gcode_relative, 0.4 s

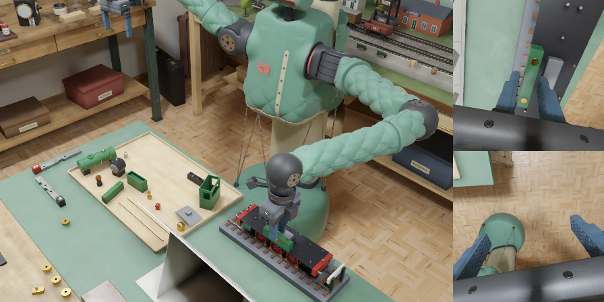R 559 -448 330, 0 0 -100, 0 -100 0, 110. L 889 496 120, 0 0 -100, -99 11 0, 25. Base. Camera 1678 925 1047, -64 -49 -60, -61 79 1

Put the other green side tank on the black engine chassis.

T1 G91 G1 X-0.1 Y-0.3 Z-0.1
T2 G91 G1 X12.6 Y-72.4 Z23.5 A-0.1 B0.0 C13.9 S25.1
